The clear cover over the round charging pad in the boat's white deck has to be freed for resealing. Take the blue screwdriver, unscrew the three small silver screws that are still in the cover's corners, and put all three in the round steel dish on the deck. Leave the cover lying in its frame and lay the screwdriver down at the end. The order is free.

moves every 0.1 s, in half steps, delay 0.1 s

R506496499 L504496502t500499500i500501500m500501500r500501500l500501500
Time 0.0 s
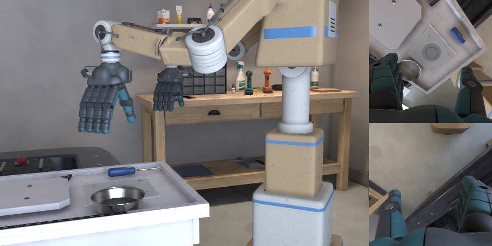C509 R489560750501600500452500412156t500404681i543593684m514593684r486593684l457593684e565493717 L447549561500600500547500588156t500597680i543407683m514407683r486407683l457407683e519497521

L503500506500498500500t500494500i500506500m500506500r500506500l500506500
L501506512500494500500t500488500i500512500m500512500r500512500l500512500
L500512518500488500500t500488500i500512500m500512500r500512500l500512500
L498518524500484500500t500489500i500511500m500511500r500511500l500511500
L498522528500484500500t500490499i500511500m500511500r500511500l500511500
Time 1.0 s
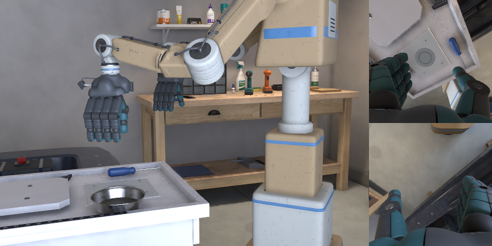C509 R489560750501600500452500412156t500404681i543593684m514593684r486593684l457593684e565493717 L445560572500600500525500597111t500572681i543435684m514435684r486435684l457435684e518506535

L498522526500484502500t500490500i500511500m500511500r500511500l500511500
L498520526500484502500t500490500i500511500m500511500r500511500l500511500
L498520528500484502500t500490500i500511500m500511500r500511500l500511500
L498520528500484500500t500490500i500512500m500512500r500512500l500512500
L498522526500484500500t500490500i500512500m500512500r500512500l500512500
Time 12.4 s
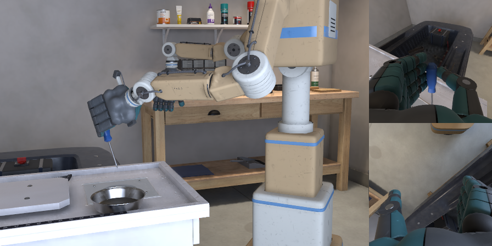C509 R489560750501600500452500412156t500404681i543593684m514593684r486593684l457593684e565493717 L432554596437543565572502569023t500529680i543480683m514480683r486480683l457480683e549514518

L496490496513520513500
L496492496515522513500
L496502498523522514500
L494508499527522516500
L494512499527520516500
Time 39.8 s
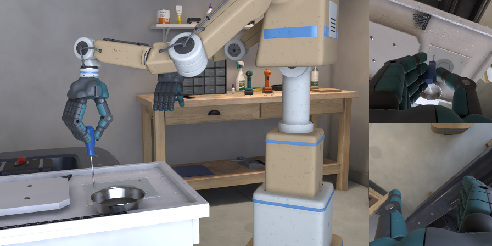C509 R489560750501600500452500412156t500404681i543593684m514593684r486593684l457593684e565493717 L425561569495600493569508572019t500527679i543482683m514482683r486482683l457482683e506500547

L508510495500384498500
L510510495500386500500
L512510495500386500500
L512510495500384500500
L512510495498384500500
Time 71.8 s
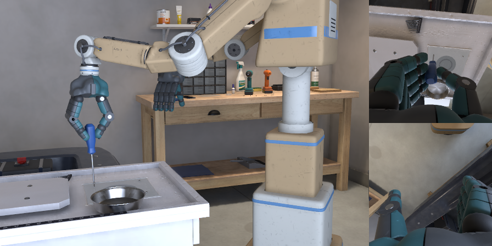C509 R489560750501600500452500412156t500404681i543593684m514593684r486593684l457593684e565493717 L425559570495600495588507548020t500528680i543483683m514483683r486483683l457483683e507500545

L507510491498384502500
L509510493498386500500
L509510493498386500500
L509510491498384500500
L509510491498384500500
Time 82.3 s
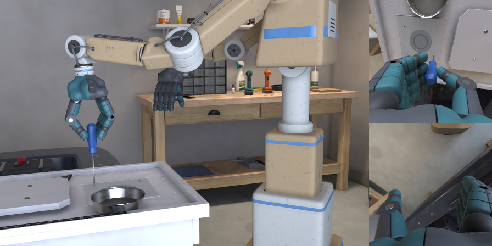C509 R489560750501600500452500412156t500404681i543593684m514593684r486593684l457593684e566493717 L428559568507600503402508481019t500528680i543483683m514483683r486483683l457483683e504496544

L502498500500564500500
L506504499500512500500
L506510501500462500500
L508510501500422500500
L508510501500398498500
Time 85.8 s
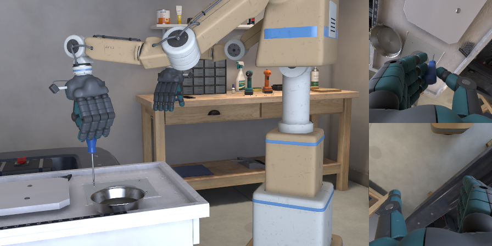C509 R489560750501600500452500412156t500404681i543593684m514593684r486593684l457593684e565493717 L427559568507600496427508568019t500527679i543482683m514482683r486482683l457482683e502496548

L506494499500466502500
L506490499498466502500
L506486499498474502500
L506482501500490502500
L504484502502522500500
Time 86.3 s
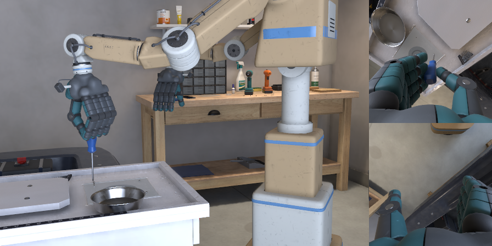C509 R489560750501600500452500412156t500404681i543593684m514593684r486593684l457593684e566493717 L427557568507600497413508549020t500527679i543482683m514482683r486482683l457482683e503496546

L502490498500554500500m500511496r500511496
L506492497500580502500
L514492497502598502500
L525492492502604500500
L533494489500606500500
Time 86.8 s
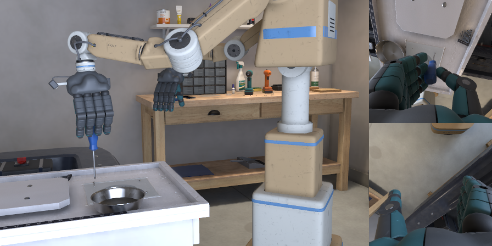C509 R489560750501600500452500412156t500404681i543593684m514593684r486593684l457593684e566493717 L429556567504600493472507596020t500527679i543482683m514482683r486482683l457482683e506498543

L537498489500606502500
L539498489502606500500
L541496488502606500500
L541496490502606500500
L545498488500606500500
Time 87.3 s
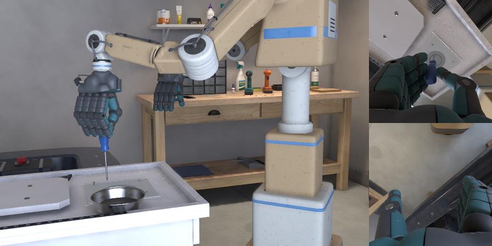C509 R489560750501600500452500412156t500404681i543593684m514593684r486593684l457593684e566493717 L438556564496600493560508579019t500527679i543482683m514482683r486482683l457482683e514502534

L545498488500606500500
L545498488500606498500
L545496488502604498500
L547496486502606500500
L549498486502606500500
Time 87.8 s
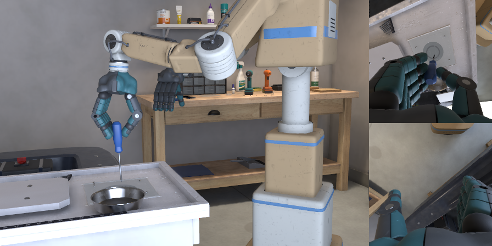C509 R489560750501600500452500412156t500404681i543593684m514593684r486593684l457593684e565493717 L452556560492600500597508479019t500527679i543482683m514482683r486482683l457482683e527501516

L549498484500606500500
L547496484500606500500
L543496484500606500500
L539498485500606500500
L535500485500606500500
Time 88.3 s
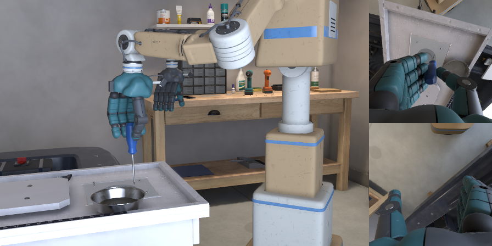C509 R489560750501600500452500412156t500404681i543593684m514593684r486593684l457593684e565493717 L464557556496600507533508406019t500527679i543482683m514482683r486482683l457482683e535493504

L531500485500606500500
L527498486500606500500
L527498486500606500500
L525498486500608500500
L521500486500606500500
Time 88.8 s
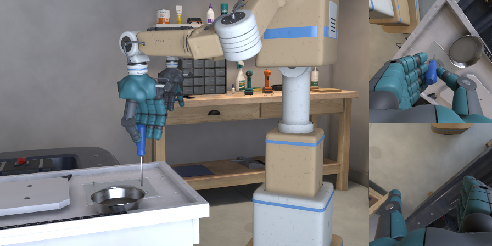C509 R489560750501600500452500412156t500404681i543593684m514593684r486593684l457593684e565493717 L471558552504600507436508424019t500527679i543482683m514482683r486482683l457482683e537490501

L515500489500606500500
L509500491500606500500
L504500496500606502500
L500502496500604502500
L500502498500590500500
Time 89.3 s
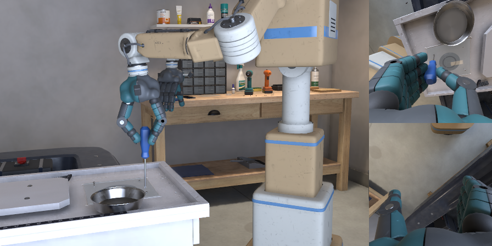C509 R489560750501600500452500412156t500404681i543593684m514593684r486593684l457593684e565493717 L472559550508600501401508515019t500527679i543482683m514482683r486482683l457482683e537493503

L500500498498568500500
L502496500498536502500
L502494502500510502500
hold
L504496500500500500500t500480493m500512495r500512495
hold
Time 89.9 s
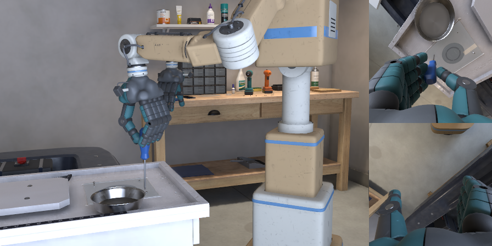C509 R489560750501600500452500412156t500404681i543593684m514593684r486593684l457593684e565493717 L472560550507600498411508545019t500527679i543482683m514482683r486482683l457482683e536495505

hold
L504498502
L508500503
L510500505
L508500505
hold
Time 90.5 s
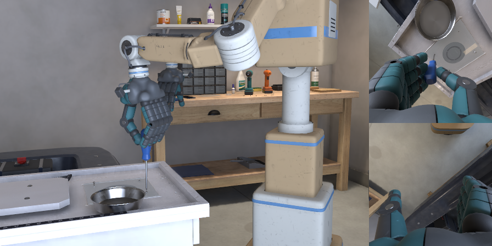C509 R489560750501600500452500412156t500404681i543593684m514593684r486593684l457593684e565493717 L473561550507600498411508545019t500528679i543482683m514482683r486482683l457482683e537496505

hold
L504496502
hold
hold
hold
L502494502
hold
hold
L502496500
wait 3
L502496500
L502498500
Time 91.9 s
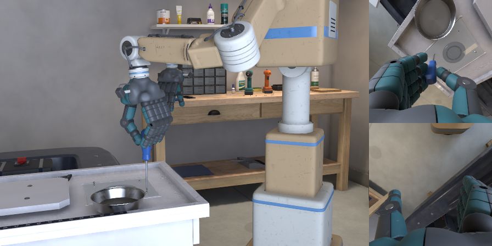C509 R489560750501600500452500412156t500404681i543593684m514593684r486593684l457593684e565493717 L473561551507600498411508545019t500528679i543482683m514482683r486482683l457482683e537496506

L502500500
L502502500
hold
hold
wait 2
L506502499500478500500
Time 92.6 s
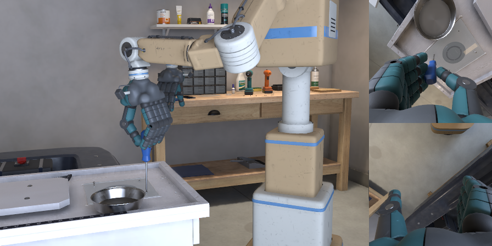C509 R489560750501600500452500412156t500404681i543593684m514593684r486593684l457593684e565493717 L473562551507600498411508545019t500528679i543482683m514482683r486482683l457482683e537497506

L506508501500454500500
L506508503500428500500
L506508503500408500500
L506508501498398498500t500481494
L506508503500398498500
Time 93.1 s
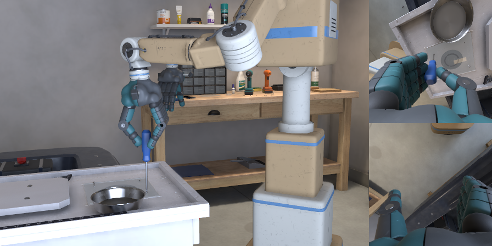C509 R489560750501600500452500412156t500404681i543593684m514593684r486593684l457593684e565492717 L473562552507600503401507488019t500528679i543482683m514482683r486482683l457482683e538495505

L504508502500412500500
L504508502500432500500
L506508499500460498500
hold
hold
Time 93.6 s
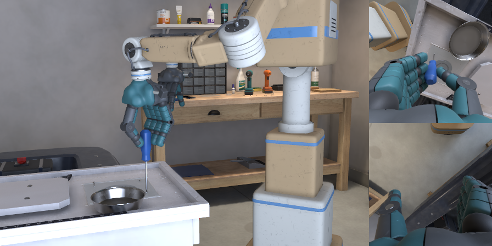C509 R489560750501600500452500412156t500404681i543593684m514593684r486593684l457593684e565492717 L473562553504600506425507435019t500528679i543482683m514482683r486482683l457482683e539494503

hold
L506508499500474500500
L504508502500446500500
L504510502500418498500
L502510502500396498500
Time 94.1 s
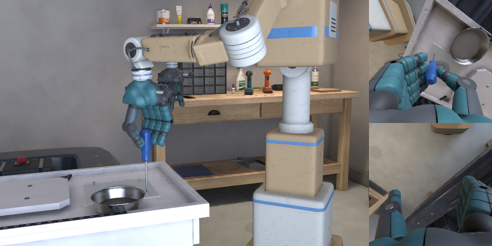C509 R489560750501600500452500412156t500404681i543593684m514593684r486593684l457593684e565492717 L473562553503600507438507422019t500528679i543482683m514482683r486482683l457482683e540494502

L500510502500386498500t500478492m500509497r500509497
L498510502500384498500
L500510500500386498500
L500510498502386500500
L500510496502384500500
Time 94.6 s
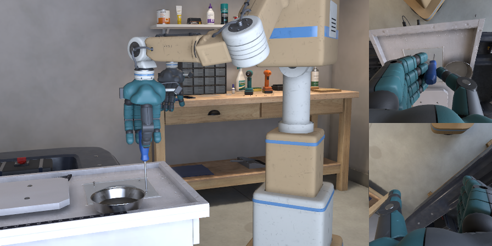C509 R489560750501600500452500412156t500404681i543593684m514593684r486593684l457593684e565492717 L471562554495600506542507409019t500527679i543482683m514482683r486482683l457482683e542494501

L502508496502384498500
L502510496500386498500
L499510494500386498500
L503510494500384498500
L503510494500386500500
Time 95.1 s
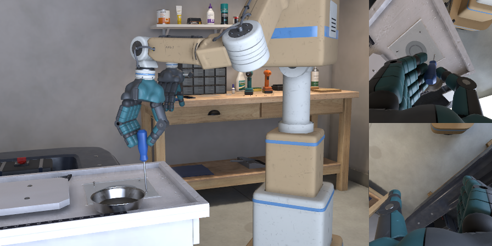C509 R489560750501600500452500412156t500404681i543593684m514593684r486593684l457593684e565492717 L470562553492600499599508492019t500527679i543482683m514482683r486482683l457482683e541498505

L505510493500386500500
L507510493502384500500
L507510493502384500500
L507510493502386500500
L510510495500386498500
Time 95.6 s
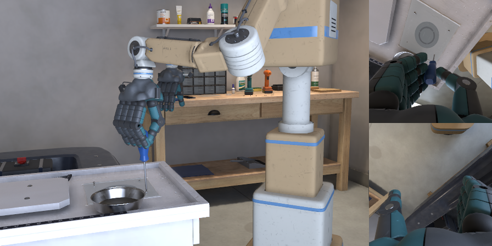C509 R489560750501600500452500412156t500404681i543593684m514593684r486593684l457593684e565492717 L470562551496600493555508583019t500527679i543482683m514482683r486482683l457482683e539500508

L510510495500384498500
L510510497500384500500
L512510497500388500500
L512508499500406500500
L510508499500428502500
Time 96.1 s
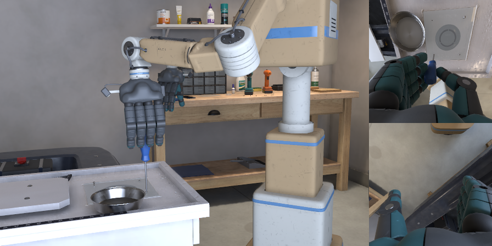C509 R489560750501600500452500412156t500404681i543593684m514593684r486593684l457593684e565492717 L471562551505600493458508590019t500527679i543482683m514482683r486482683l457482683e537499508

L506510497500456502500
hold
L506508499
hold
L504508500500500500500
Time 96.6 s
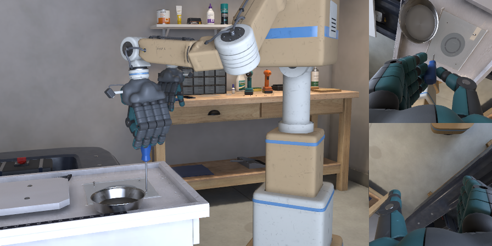C509 R489560750501600500452500412156t500404681i543593684m514593684r486593684l457593684e565492717 L472562551506600495437508577019t500527679i543482683m514482683r486482683l457482683e537499508

L502502500500520500500
L502498500500544500500
L500496500500572502500
L500496502502596502500
L500496504502606502500
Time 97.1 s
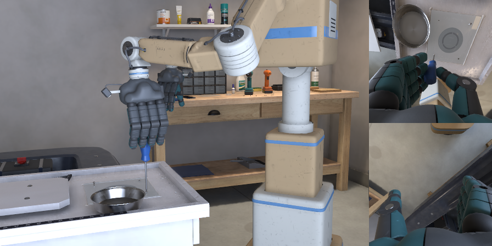C509 R489560750501600500452500412156t500404681i543593684m514593684r486593684l457593684e565493717 L471562550503600493476508597019t500527679i543482683m514482683r486482683l457482683e538499508

L498496504500608502500
L499496506500608502500
L499498506500608500500
L501498506500608500500
L503496506502608500500
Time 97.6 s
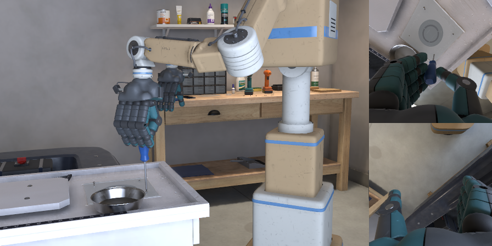C509 R489560750501600500452500412156t500404681i543593684m514593684r486593684l457593684e565493717 L470562552496600493572508569019t500527679i543482683m514482683r486482683l457482683e540499507

L505496506502608500500
L505498506502608502500
L507496505502608500500
L506496503500608500500
L506498503500608500500
